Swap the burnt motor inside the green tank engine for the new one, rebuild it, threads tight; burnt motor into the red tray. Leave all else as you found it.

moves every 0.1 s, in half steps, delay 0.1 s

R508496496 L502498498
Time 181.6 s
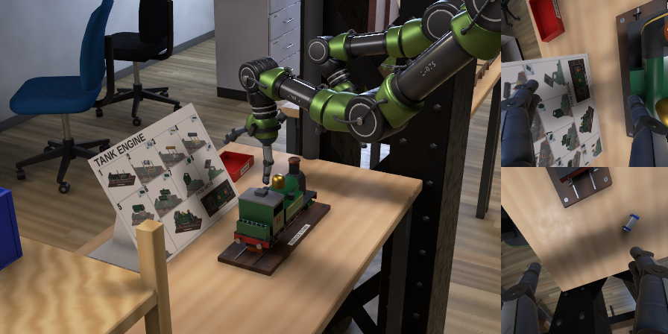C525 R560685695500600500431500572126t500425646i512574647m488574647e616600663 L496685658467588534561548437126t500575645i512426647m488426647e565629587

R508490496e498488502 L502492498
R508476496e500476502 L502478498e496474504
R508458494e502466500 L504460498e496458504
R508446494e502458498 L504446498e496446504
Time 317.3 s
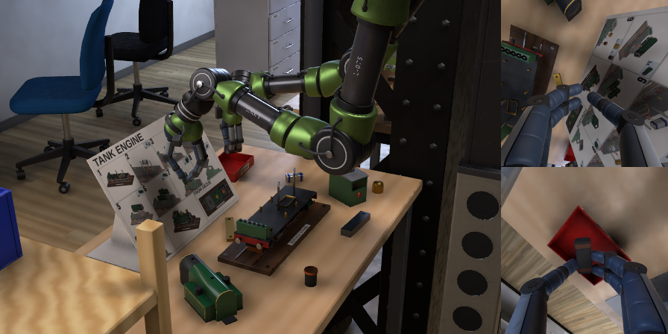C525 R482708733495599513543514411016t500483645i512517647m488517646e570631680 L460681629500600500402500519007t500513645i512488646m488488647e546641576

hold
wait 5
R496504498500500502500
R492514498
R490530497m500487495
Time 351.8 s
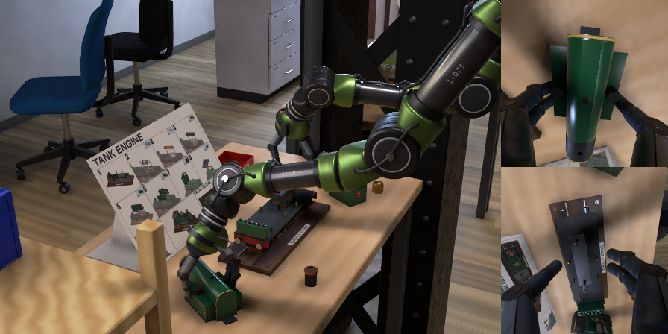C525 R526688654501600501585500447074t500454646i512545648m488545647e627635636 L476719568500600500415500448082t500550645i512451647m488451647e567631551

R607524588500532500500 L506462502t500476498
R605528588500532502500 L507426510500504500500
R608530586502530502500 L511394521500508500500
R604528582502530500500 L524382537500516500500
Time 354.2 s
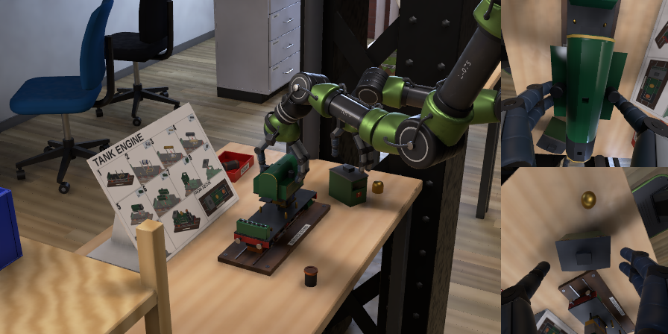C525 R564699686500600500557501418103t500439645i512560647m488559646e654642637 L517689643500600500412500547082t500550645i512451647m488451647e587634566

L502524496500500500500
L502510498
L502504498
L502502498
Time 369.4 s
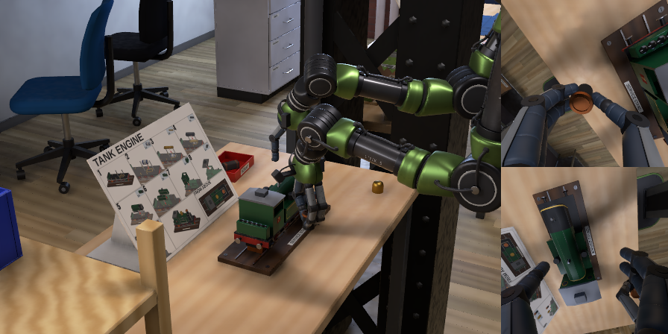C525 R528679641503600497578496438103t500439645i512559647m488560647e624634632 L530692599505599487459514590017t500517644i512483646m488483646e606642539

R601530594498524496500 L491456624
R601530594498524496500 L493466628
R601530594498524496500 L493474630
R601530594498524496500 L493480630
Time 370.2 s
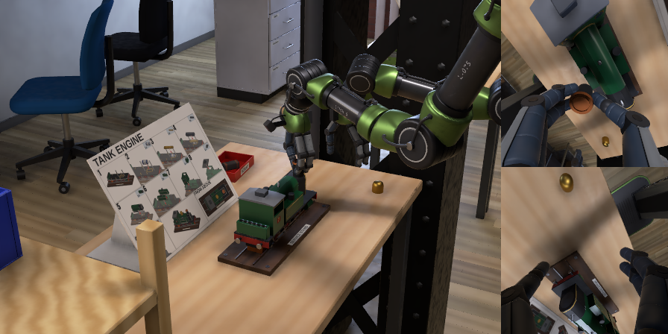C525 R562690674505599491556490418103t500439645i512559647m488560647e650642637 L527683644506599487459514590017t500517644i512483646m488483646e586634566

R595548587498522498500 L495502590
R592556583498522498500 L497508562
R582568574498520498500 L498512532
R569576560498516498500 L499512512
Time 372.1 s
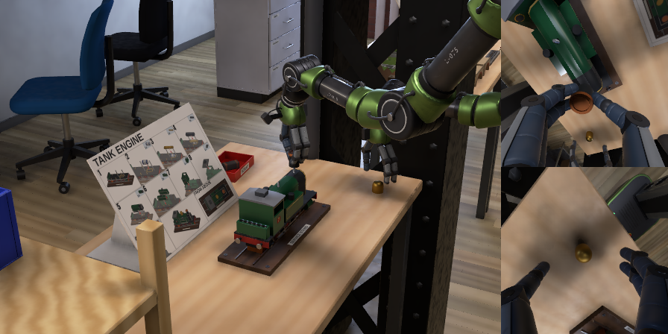C525 R586714697505599488539486409103t500439645i512559647m488560647e659642636 L526685660505599487458514590017t500517644i512483646m488483646e580625580

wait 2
Rt500508500i500494499m500493500 L502504496
Rt500513500i500489499m500488500 L504508496
Rt500513500i500489500m500488500 L504514496
Rt500513500i500487500m500488500 L502514496
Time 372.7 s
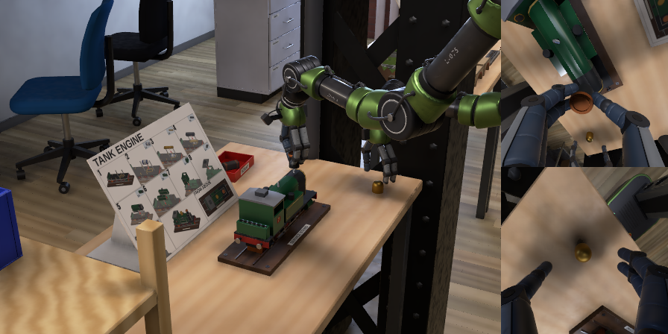C525 R586714697505599488539486409091t500445645i512554646m488554647e659642636 L526686660506599487458514590017t500517644i512483646m488483646e580626580

Rt500513500i500487500m500488500 L502514496
Rt500513500i500488500m500488500 L502514496
Rt500512500i500488500m500488500 L502510496500504498500
Rt500505500i500490500m500489500 L502506496500516498500
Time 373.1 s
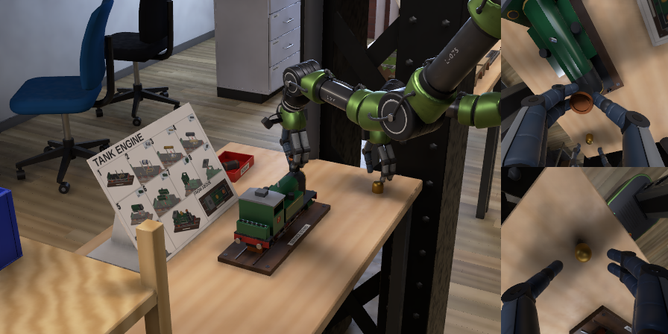C525 R586714697505599487539486409061t500461645i512539646m488540647e659642636 L526689660505599487458514590017t500517644i512483646m488484646e580626580

Rt500505500i500495500m500495500 L504502494500554500500
Rt500500501i500499500m500499500 L506502494500596500500
Rt500505499i500497499m500498499 L506502494500626500500
Rt500502500i500498500m500498500 L506502494500638500500
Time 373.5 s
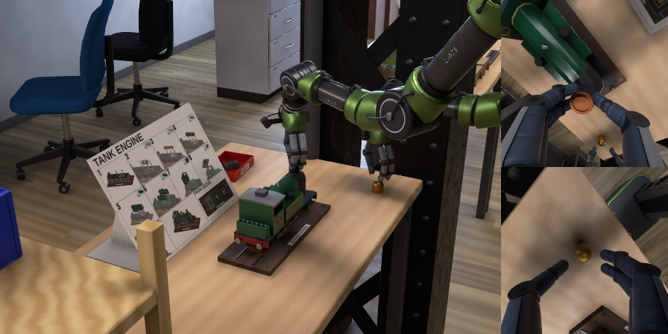C525 R586714697505599488539486409046t500468645i512531646m488531647e659642636 L526689660502599486483514598017t500518645i512483646m488484646e578625580

Rt500506498i500496499m500495499 L506502494500640498500
Rt500500501i500499501m500499501 L506502492500642498500
L506502492500642498500
Rt500498501 L504502492500642498500
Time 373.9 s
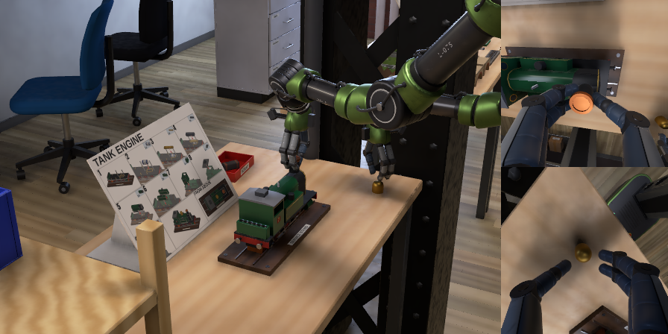C525 R586714697505599488539486409039t500472645i512528646m488528646e659642636 L526689660490599489561515578017t500518645i512483646m488484646e573620584

L504502492500640498500
L502502492498640498500
L502502492498640498500
L502502492498640500500
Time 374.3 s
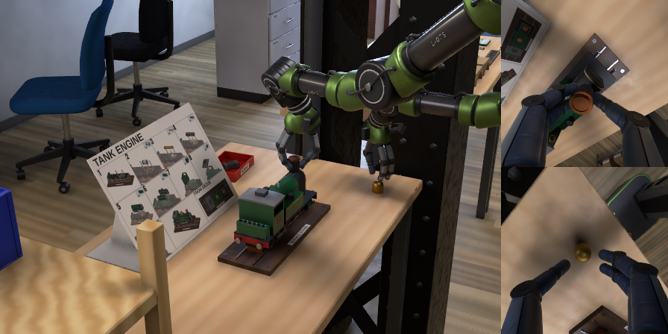C525 R586714697505599488539486409041t500470646i512529647m488529647e659642636 L526689659485599500599515507017t500518644i512483646m488484646e568612591

L500502492498640500500
L500502492498642500500
L500500492498642500500
L500500494498642500500
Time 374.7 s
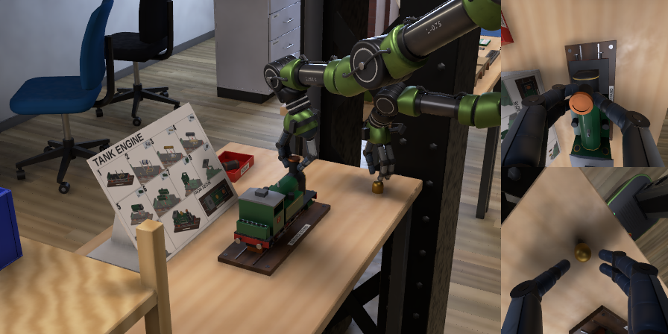C525 R586714697505599488539486409041t500470646i512529647m488529647e658642636 L526689659490599511571515431017t500518644i512483646m488484646e567604598

L498502494498640502500
L498502496498640502500
L500502496498642502500
L500502498498642502500
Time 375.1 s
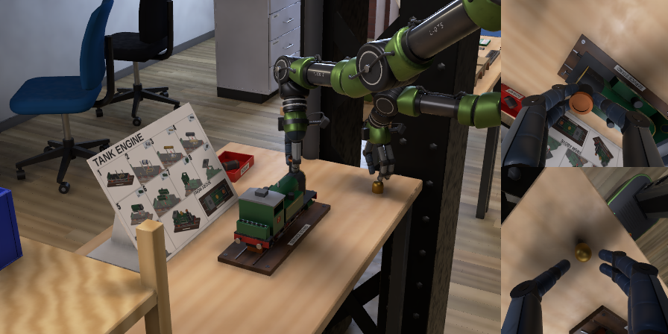C525 R586714697505599488539486409041t500470646i512529647m488529647e658642636 L526689659501599515495515401017t500518644i512483646m488484646e571607598

L500502498500642502500
L500502498500642502500
L502502498500642502500
L502502500500640502500
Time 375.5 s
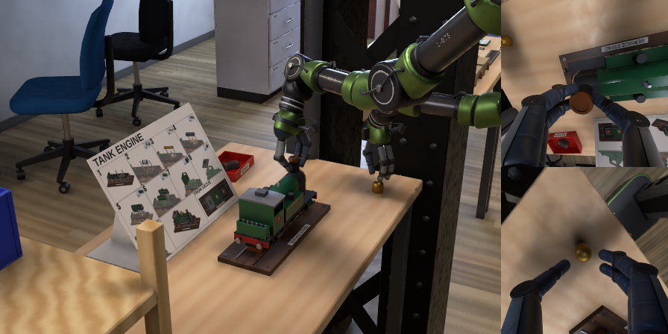C525 R586714697505599487539486409041t500470646i512529647m488529647e659642636 L525689659512599509423515438017t500518644i512483646m488484646e577616592

L504502500500640502500
L504502500502640502500
L506502498502642502500
L506502498502634502500
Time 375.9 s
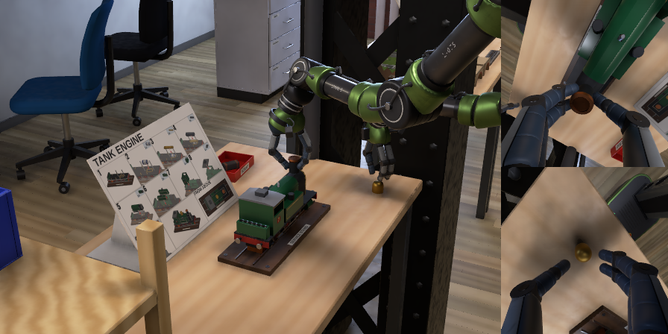C525 R586714697505599487539486409041t500470646i512529647m488529647e659642636 L525689660515599497402515516017t500518645i512484646m488484646e580623585

L504502498502594502500
hold
L502502496502516500500
hold
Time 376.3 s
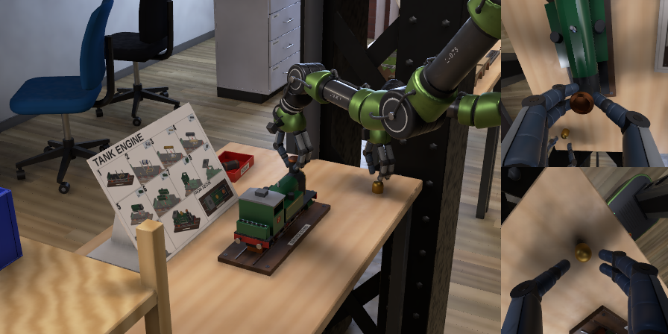C525 R586714697505599488539486409041t500470646i512529647m488529647e659642636 L525689660509599490429514569017t500518645i512484646m488484646e581625581

hold
hold
L502502496500498500500t500489497i500509497m500509497
L502500496500494500500t500496499i500503499m500503499
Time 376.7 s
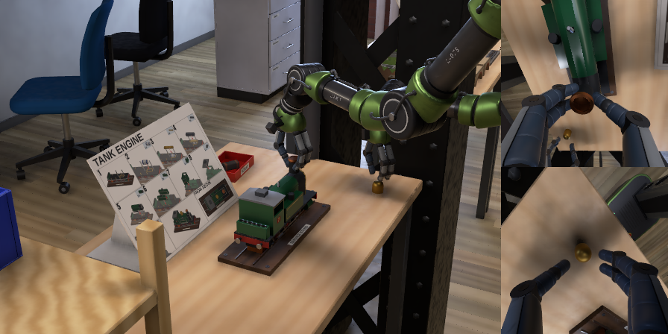C525 R586714697505599488539486409041t500470646i512529647m488529647e659642636 L525689660509599490431513571017t500518645i512484646m488484646e581625581

L500500496500488500500t500501500i500499500m500499500
L500502496500474498500t500502500i500498500m500498500
L500502494500438498500t500503500i500497500m500497500
L500500494500400498500t500504500i500496500m500496500
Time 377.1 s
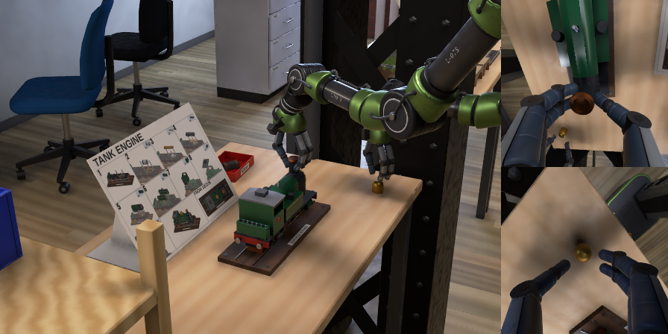C525 R586714697505599488539486409041t500470646i512529647m488529647e659642636 L525690660511599491424514563022t500520645i512482646m488482646e581625581

L500498494500374500500t500505500i500495500m500495500
L500496494500364502500t500505500i500496500
L500498494498362502500t500501500m500497500
L500496494498362502500
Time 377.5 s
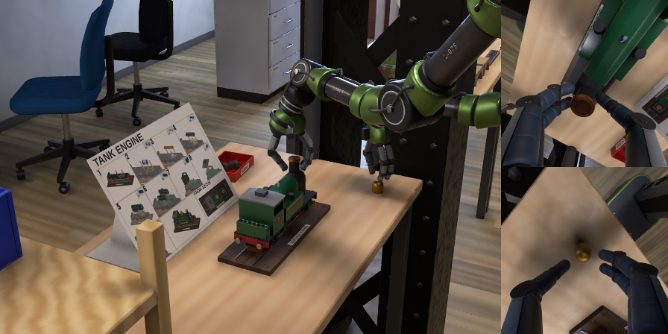C525 R586714697505599488539486409041t500470646i512529647m488529647e659642636 L526690659515599501401515495032t500526645i512477646m488477647e580623585

L502498494498362500500
L502498494500362500500
L502498494500362500500
L504496494498362500500
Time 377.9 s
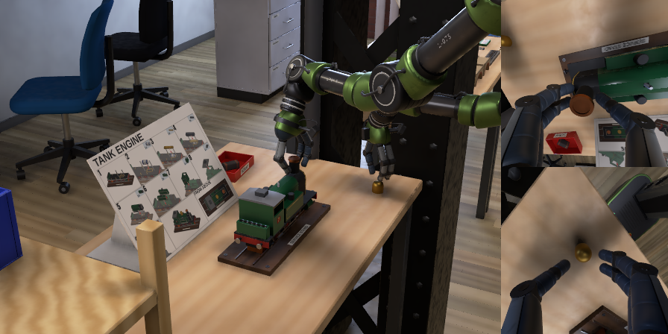C525 R586714697505599488539486409041t500470646i512529647m488529647e659642636 L526690659509599512437515423032t500525645i512477646m488476647e577616592

L504496496498362498500
L504496496500362498500
L504496496500362498500
L504496494500362498500
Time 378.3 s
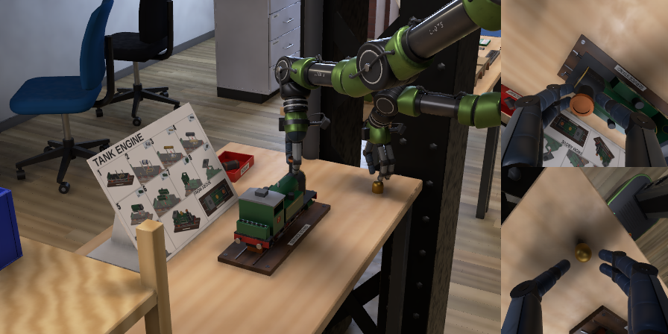C525 R586714697505599487539486409041t500470646i512529647m488529647e659642636 L526690659498599515515515402032t500525645i512477646m488476647e570606598

L506496496500364498500
L504498496500362498500
L504498498500362498500
L504498500500362498500
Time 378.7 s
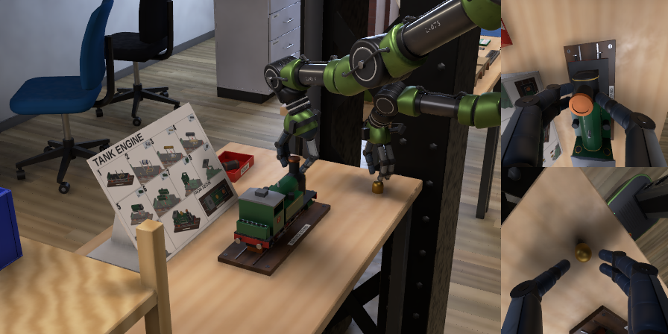C525 R586714697505599487539486409041t500470646i512529647m488529647e659642636 L526690659488599508583514445032t500525645i512477646m488476647e567604598

L502498498500362498500
L502498498500362500500
L500498500502362500500
L500498500502362500500
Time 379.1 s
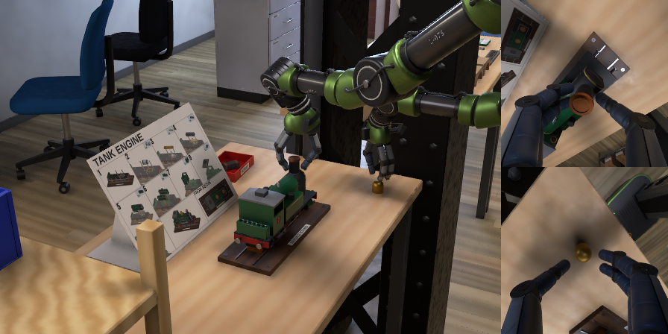C525 R586714697505599487539486409041t500470646i512529647m488529647e659642636 L526690659486599496596515525032t500525645i512476646m488476647e568612591

L500498500502362500500
L500498498502364500500
L498498498502364500500
L498498498502364500500
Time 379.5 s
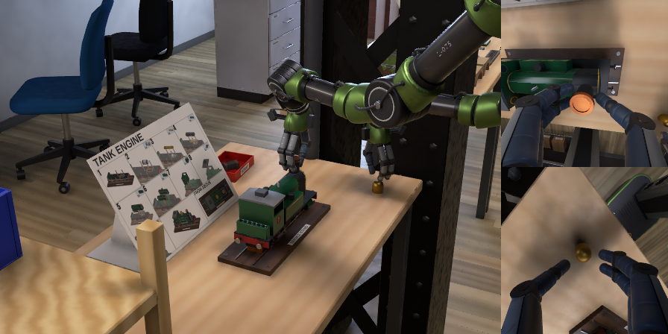C525 R586714697505599488539486409041t500470646i512529647m488529647e659642636 L526690660492599487555515582032t500525645i512476646m488476647e573620584

L498498500502362500500
L500498500502370502500
L500498500502408502500
hold
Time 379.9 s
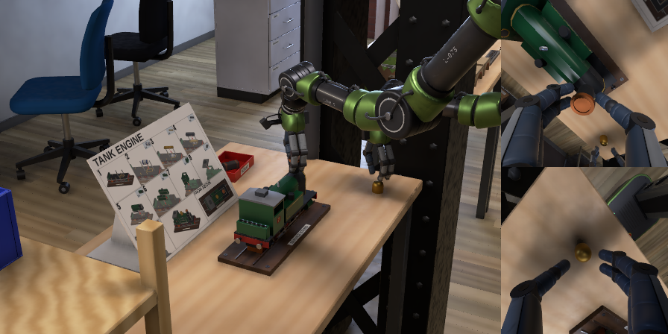C525 R586714697505599488539486409041t500470646i512529647m488529647e659642636 L526690660505599486469514594032t500525645i512476646m488476647e578625580

hold
hold
L502500498500500500500
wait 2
Lt500497500i500504500m500504500
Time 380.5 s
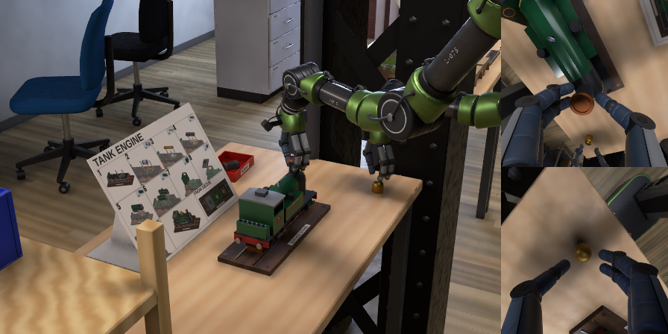C525 R586714697505599488539486409041t500470646i512529647m488529647e659642636 L526690660506599488458514590032t500525645i512476646m488476647e579625580

L502496496500502500500t500490500i500510500m500510500
L502496496500504500500t500497499i500503499m500503499
L502498496500506500500t500499500i500502500m500502500
L500498498500516500500t500498500i500501500m500501500
L502498498500532500500t500491498i500507499m500507499
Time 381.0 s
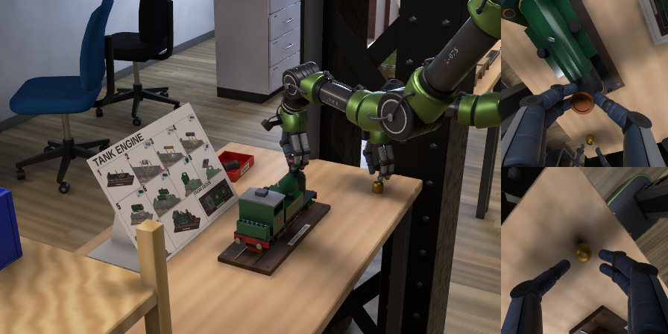C525 R586714697505599488539486409041t500470646i512529647m488529647e659642636 L526690660506599487459514590023t500521645i512481646m488481646e579625580

L504498498500568500500t500486495i500511497m500511497
L504500496500602500500t500484494i500513496m500512496
L504498496500626500500t500485494
L506498496500634500500t500485494m500511496
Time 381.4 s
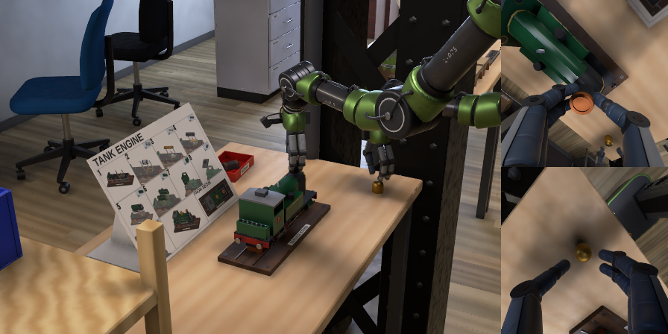C525 R586714697505599488539486409041t500470646i512529647m488529647e659642636 L526690660501599485493515599018t500518645i512483646m488484646e578624581

L506498494500638498500
L504498494500638498500i500512495
L504498494500638498500
L504498494500636498500
